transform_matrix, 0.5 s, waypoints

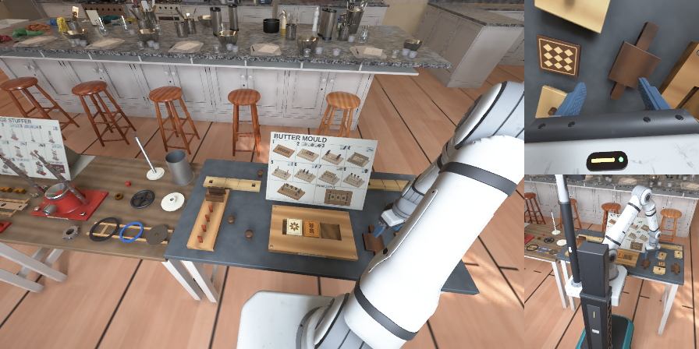R 426 -268 862, 0 1 -100, -40 92 0, 80. Base. Camera 4 157 1563, 69 6 -72, 8 -100 0
matrix: -0.916 -0.402 0.005 0.426 -0.402 0.916 0.007 -0.268 -0.007 0.005 -1.000 0.862; gripper: 0.080
base: 0.000 0.000 0.000

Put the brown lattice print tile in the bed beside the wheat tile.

matrix: -0.996 -0.088 -0.002 0.424 -0.088 0.996 -0.001 -0.361 0.002 -0.001 -1.000 0.852
